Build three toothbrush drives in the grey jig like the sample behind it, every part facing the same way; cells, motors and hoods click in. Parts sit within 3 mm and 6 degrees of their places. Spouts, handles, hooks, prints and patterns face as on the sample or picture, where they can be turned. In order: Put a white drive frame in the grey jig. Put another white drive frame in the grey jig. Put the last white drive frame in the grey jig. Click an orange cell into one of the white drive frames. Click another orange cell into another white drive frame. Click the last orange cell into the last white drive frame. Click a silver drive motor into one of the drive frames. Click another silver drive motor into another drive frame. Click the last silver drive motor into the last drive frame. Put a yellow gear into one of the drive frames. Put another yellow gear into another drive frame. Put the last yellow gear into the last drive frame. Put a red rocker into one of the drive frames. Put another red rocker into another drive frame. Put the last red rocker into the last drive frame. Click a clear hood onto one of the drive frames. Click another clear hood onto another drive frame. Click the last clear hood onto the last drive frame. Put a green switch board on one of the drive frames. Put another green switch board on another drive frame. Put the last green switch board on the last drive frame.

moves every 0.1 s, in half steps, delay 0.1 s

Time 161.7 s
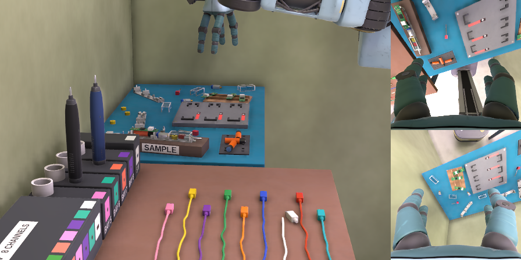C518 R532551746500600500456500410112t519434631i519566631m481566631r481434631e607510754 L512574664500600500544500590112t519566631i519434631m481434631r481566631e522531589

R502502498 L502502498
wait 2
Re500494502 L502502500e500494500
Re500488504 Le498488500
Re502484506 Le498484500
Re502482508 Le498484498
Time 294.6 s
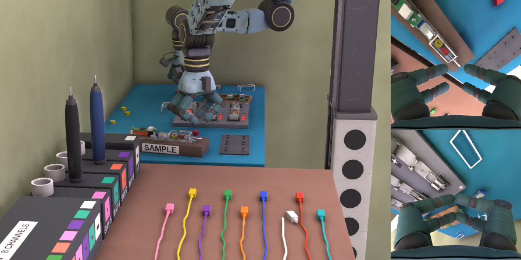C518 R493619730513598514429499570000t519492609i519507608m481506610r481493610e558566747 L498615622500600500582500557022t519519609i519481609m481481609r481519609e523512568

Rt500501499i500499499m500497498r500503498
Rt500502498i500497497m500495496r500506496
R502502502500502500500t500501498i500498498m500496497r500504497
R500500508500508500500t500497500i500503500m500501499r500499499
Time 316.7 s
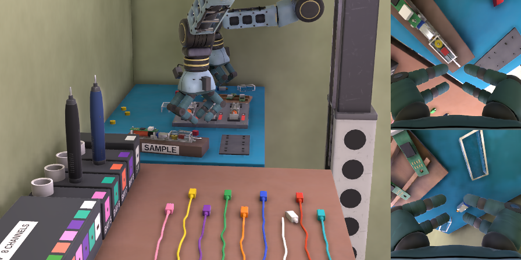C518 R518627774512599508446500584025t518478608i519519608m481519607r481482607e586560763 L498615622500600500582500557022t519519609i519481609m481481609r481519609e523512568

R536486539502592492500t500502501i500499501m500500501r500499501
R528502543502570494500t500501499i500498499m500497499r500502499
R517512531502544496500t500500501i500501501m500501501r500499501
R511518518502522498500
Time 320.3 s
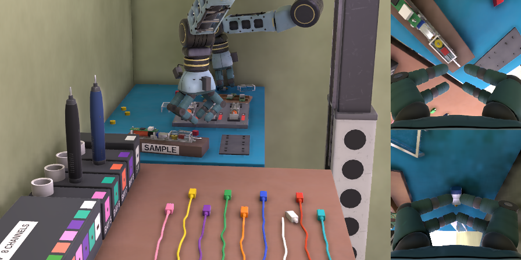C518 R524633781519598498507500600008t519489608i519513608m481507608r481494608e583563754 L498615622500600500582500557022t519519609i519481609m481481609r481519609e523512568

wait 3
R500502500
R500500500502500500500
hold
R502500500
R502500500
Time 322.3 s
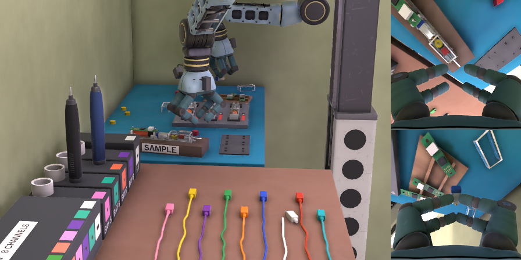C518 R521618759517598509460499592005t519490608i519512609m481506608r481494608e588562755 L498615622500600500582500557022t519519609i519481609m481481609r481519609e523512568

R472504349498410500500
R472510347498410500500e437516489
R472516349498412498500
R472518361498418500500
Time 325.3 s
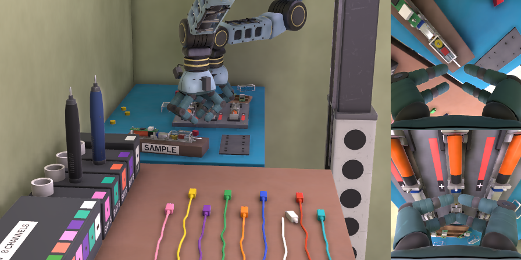C518 R511627707502598519401500511005t519490608i519511608m481506608r481494608e567566746 L498615622500600500582500557022t519519609i519481609m481481609r481519609e523512568

Rt500498500i500502500m500502500r500498500
Rt500495501i500505501m500504500r500496500
Rt500493501i500508500m500509500r500489500
Ri500505500m500509500
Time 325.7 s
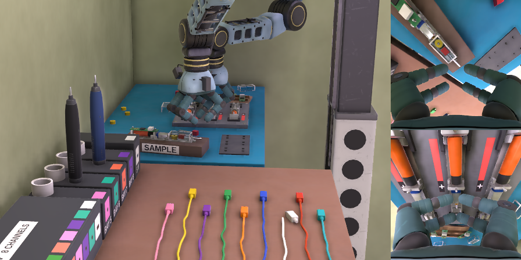C518 R511627707502598519401500511011t519487609i519514609m481509608r481491608e567566746 L498615622500600500582500557022t519519609i519481609m481481609r481519609e523512568

hold
hold
R500500502t500499500
R500496504
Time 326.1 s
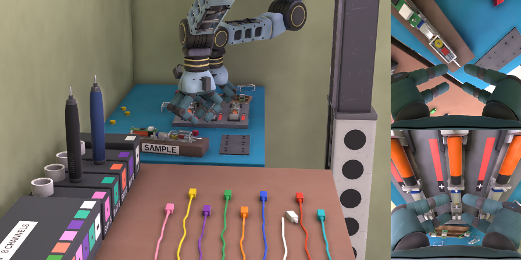C518 R511627707502598519401500511019t519483609i519518609m481517608r481483609e567566746 L498615622500600500582500557022t519519609i519481609m481481609r481519609e523512568

R500494504
R502494504
R502496504
hold
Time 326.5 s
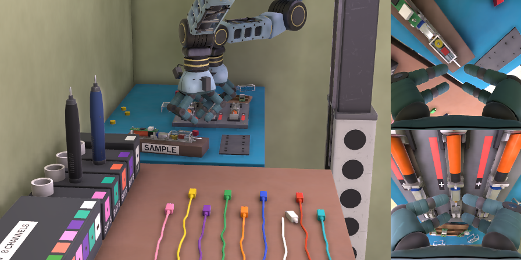C518 R510626707502598519401500511019t519482609i519518609m481517608r481483609e567566746 L498615622500600500582500557022t519519609i519481609m481481609r481519609e523512568

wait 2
Rt500505500i500495500m500496500r500504500
hold
R500504500t500505500m500496500r500504500
R500506500t500505500i500495500m500496500r500504500
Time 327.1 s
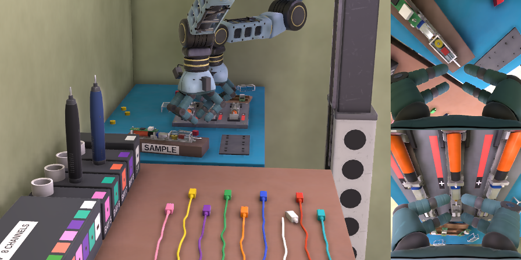C518 R510626707502598519401500511011t519486609i519514609m481514608r481486609e567566746 L498615622500600500582500557022t519519609i519481609m481481609r481519609e523512568

R502508502t500505500i500495500m500496500r500504500
R502510502t500505500i500495500m500496500r500504500
R502516502t500505500i500495500m500496500r500504500
R502520500t500504500i500495500m500496500r500504500
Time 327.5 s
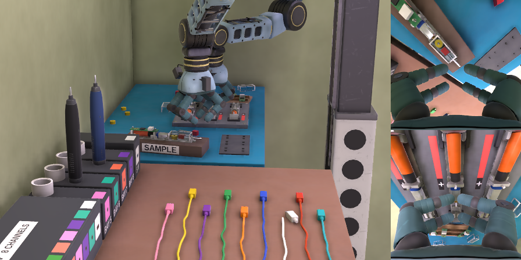C518 R510627707502598519401500511000t519492609i519509609m481510608r481490608e567566746 L498615622500600500582500557022t519519609i519481609m481481609r481519609e523512568

R500528500m500496501r500504501
R500534502t500500501i500499500m500500501r500500501
R500534502t500504498i500493496m500495496r500505496
R500534502t500508495i500487492m500489490r500511490
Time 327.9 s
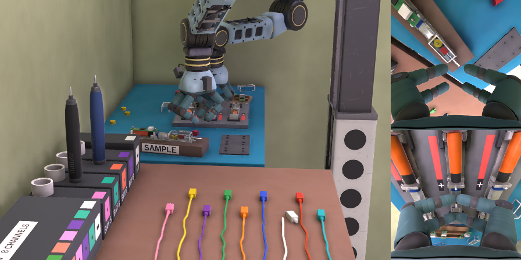C518 R511628707501598517401499511001t518492607i519509607m481507609r481493609e567566747 L499614622500600500582500557022t519519609i519481609m481481609r481519609e523512568

Rt500511494i500483489m500485486r500515486
Ri500487493
Ri500489494m500487489
Rt500508498
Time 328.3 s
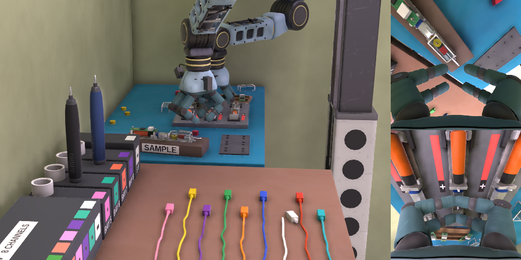C518 R511629707501599517401499510000t518495604i519505603m481505607r481495607e568566747 L499614622500600500582500557022t519519609i519481609m481481609r481519609e523512568

hold
Rm500488489r500512489
R494516500t500503500i500495498m500493493r500507493
R494506500t500494504i500505503m500505499r500495499
R494492500t500488505i500513506m500513502r500487502
R496478500t500487506i500514506m500513503r500487503
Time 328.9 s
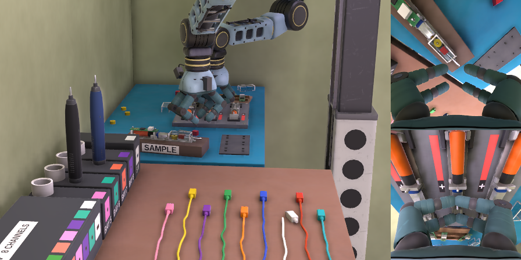C518 R510628707502598517401500510001t518490606i519508605m481509607r481490607e568566747 L499615622500600500582500557022t519519609i519481609m481481609r481519609e523512568

R500474502t500487504i500513505
R504478502t500495501i500506502
R504488502t501499500r500498500
hold
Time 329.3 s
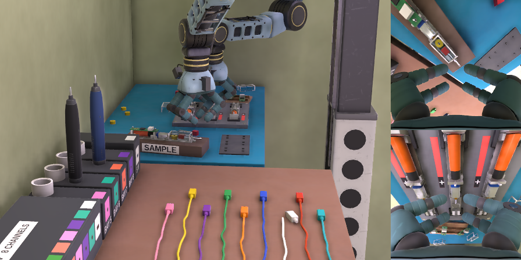C518 R510624707502598519401500511024t518479609i519519609m481518609r481481609e567566746 L498615622500600500582500557022t519519609i519481609m481481609r481519609e523512568

Rt500501500
hold
Rt500501500
hold
Re498506504 L502500502e504502498
Re498516504 Le508508494
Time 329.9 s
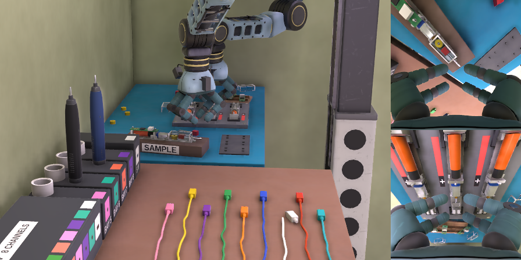C518 R510624707502598519401500511022t519481609i519519609m481519609r481481609e567566746 L498615622500600500582500557022t519519609i519481609m481481609r481519609e523512568

Re498528502 Le512514492
Re500534500 Le514518489
Re500534500 Le516520489
Re500528500 L500504500e512518492
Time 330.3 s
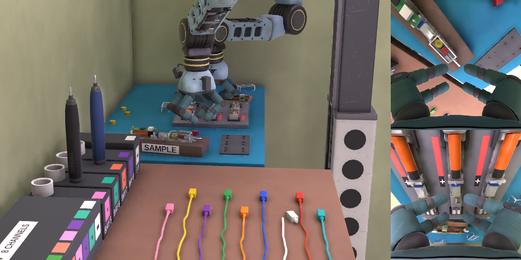C518 R510624707502598519401500511022t519481609i519519609m481519609r481481609e567570747 L498614622500600500582500557022t519519609i519481609m481481609r481519609e524514567

Le508512496
hold
L502502502
hold
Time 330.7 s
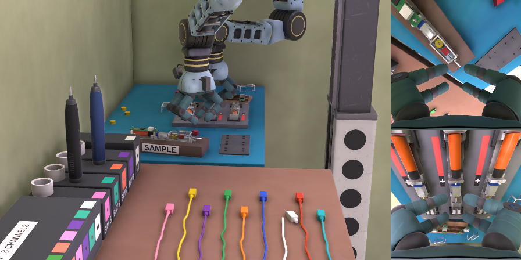C518 R510624707502598519401500511022t519481609i519519609m481519609r481481609e567573747 L498615622500600500582500557022t519519609i519481609m481481609r481519609e526516566

hold
R494498502500496500500t500499500m500501500
R482494503500488500500
R450486506500468500500
R416482507498446500500
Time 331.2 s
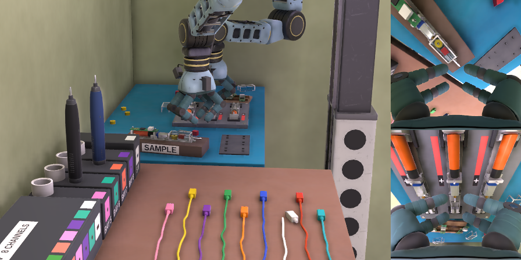C518 R509623707502598519400500508023t519480609i519519609m481519609r481481609e566573747 L498615622500600500582500557022t519519609i519481609m481481609r481519609e526516566

R376480509498420500500
R346482508496400500500
R330488507496388500500
R324496503496382498500
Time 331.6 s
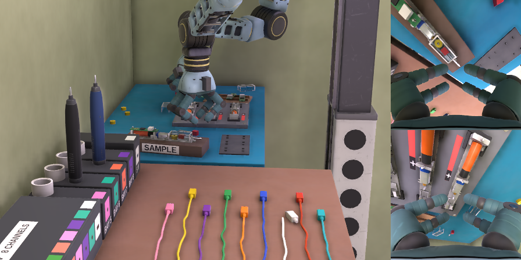C518 R490620709494598518406500466023t519480609i519519609m481520609r481481609e550572750 L498615622500600500582500557022t519519609i519481609m481481609r481519609e526516566

R326506501498382498500
R334512499498386500500
R356516498496400500500
R384516499496418500500
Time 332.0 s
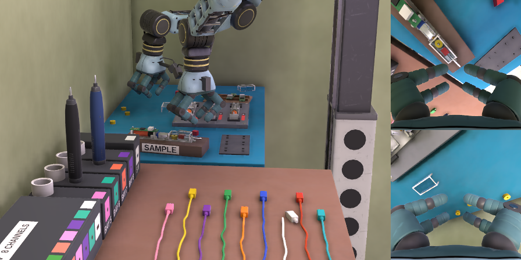C518 R459620708487599509451502413023t519480609i519519609m481520609r481481609e527562750 L498615622500600500582500557022t519519609i519481609m481481609r481519609e526516566

R424520499496444502500
R458522500498468502500
R486520501498486502500
R498516500
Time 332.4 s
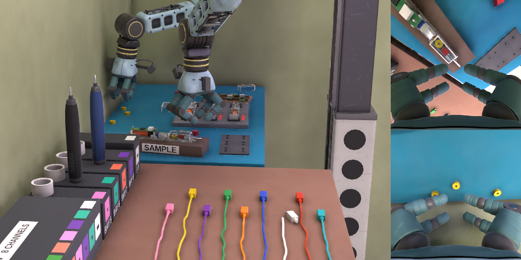C518 R442624708485599502489500401023t519480609i519519609m481520609r481481609e515553744 L498615622500600500582500557022t519519609i519481609m481481609r481519609e526516566

R502510500
R502508500500500502500
hold
hold
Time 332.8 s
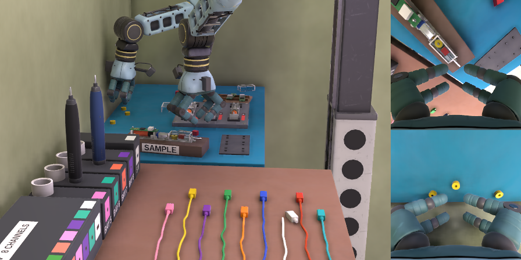C518 R442625708485599501490500401023t519480609i519519609m481520609r481481609e515553743 L498615622500600500582500557022t519519609i519481609m481481609r481519609e526516566

hold
hold
R502510502
R504518502
R504530500
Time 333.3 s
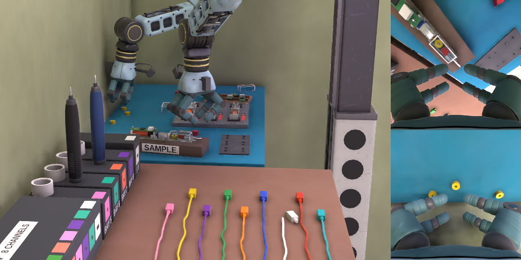C518 R442626708484599502490500401023t519480609i519519609m481520609r481481609e516553743 L498615622500600500582500557022t519519609i519481609m481481609r481519609e526516566

R504536500
R502532500
R502522500
R502512502
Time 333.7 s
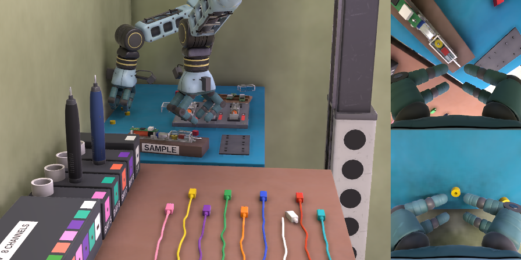C518 R442632708484599502490500401023t519480609i519519609m481520609r481481609e515552740 L498615622500600500582500557022t519519609i519481609m481481609r481519609e526516566

R502506502
hold
R502502500
hold
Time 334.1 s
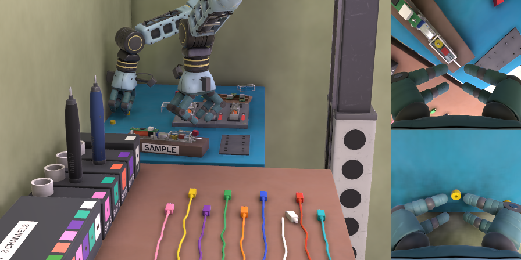C518 R443633708484599502490500401023t519480609i519519609m481520609r481481609e515552740 L498615622500600500582500557022t519519609i519481609m481481609r481519609e526516566

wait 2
Rt500505500i500495500m500495500r500505500
hold
Rt500505500i500495500m500495500r500505500
Rt500505500i500495500m500495500r500505500
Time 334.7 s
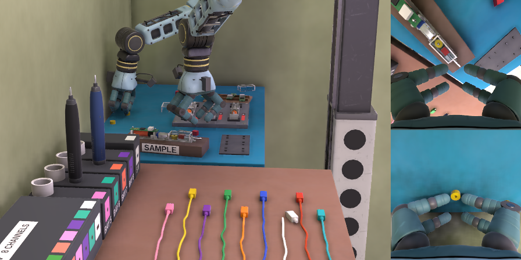C518 R443633708484599502490500401015t519484609i519516609m481516609r481485609e515552739 L498615622500600500582500557022t519519609i519481609m481481609r481519609e526516566

Rt500505500i500495500m500495500r500505500
Rt500505500i500495500m500495500r500505500
Rm500495500r500505500
Rt500499500i500501500m500495500r500505500
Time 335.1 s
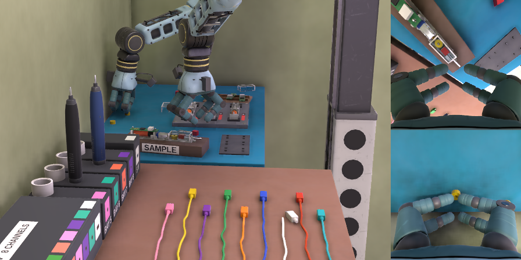C518 R443633708484599502490500401004t519490609i519511609m481510609r481490609e515552739 L498615622500600500582500557022t519519609i519481609m481481609r481519609e526516566

Rm500495500r500505500
Rt500502499i500498499m500499499r500501499
Rt500504498i500495497m500498497r500502497
hold
Ri500495497
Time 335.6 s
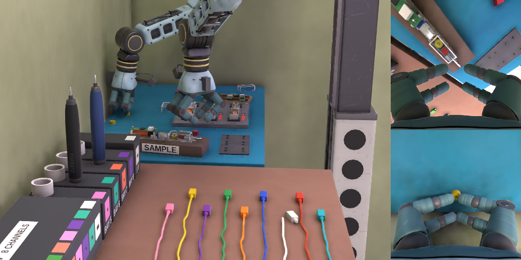C518 R443633708484599502490500401004t519490609i519511609m481507608r481494608e515552739 L498615622500600500582500557022t519519609i519481609m481481609r481519609e526516566

Rm500498498
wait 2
R506494502500504500500
R516482503500510500500
R542458508500528500500
R575440513500550500500
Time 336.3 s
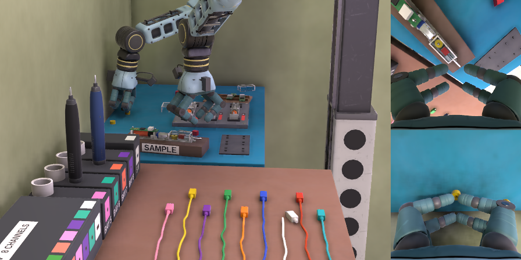C518 R443631708484599502488500401004t519490609i519511609m481507608r481494608e516553741 L498615622501600500582500557022t519519609i519481609m481481609r481519609e526516566

R615438519500576500500
R643450522500596500500
R663472523500608498500
R671488523500614498500
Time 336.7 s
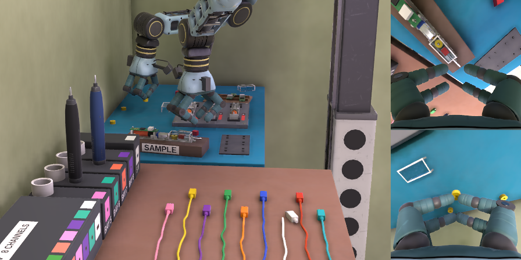C518 R460621710486599507451499413004t519490609i519511609m481507608r481494608e529563753 L498615622501600500582500557022t519519609i519481609m481481609r481519609e526516566

R675504519500614498500
R675512517502612498500
R661518513502604498500
R639520510502590498500
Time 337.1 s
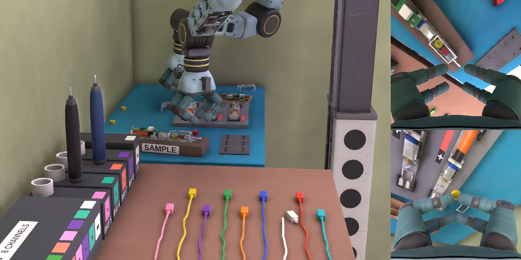C518 R490620714493599513407499463004t519490609i519511609m481507608r481494608e552572755 L498615622501600500582500557022t519519609i519481609m481481609r481519609e526516566

R600520506502564498500
R564520503502540498500
R532516501502520498500
R512512502
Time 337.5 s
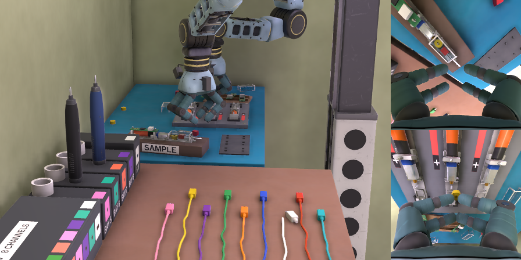C518 R510623715500599515400499506004t519490609i519511609m481507608r481494608e569573754 L499615622500600500582500557022t519519609i519481609m481481609r481519609e526516566

R504508500
hold
R502504500
hold
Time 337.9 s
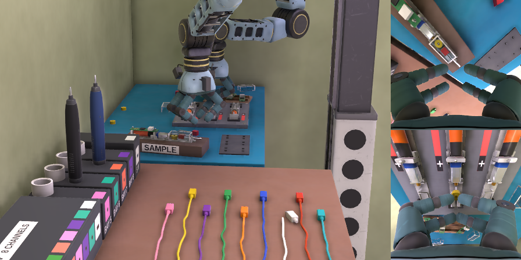C518 R511625715501599516400500509004t519490609i519511609m481507608r481494608e571573753 L498615622500600500582500557022t519519609i519481609m481481609r481519609e526516566

hold
R500506500
R500510500
R502514498
R502514498
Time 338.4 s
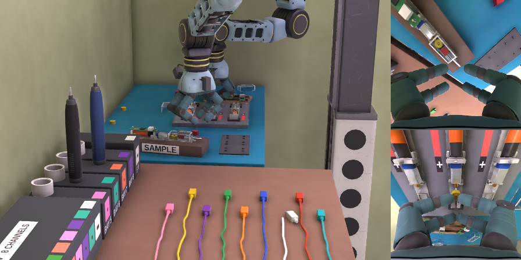C518 R511626715501599516400500509004t519490609i519511609m481507608r481494608e570573753 L498615622500600500582500557022t519519609i519481609m481481609r481519609e526516566

R502514500
R502516500
R502516500
R500512500
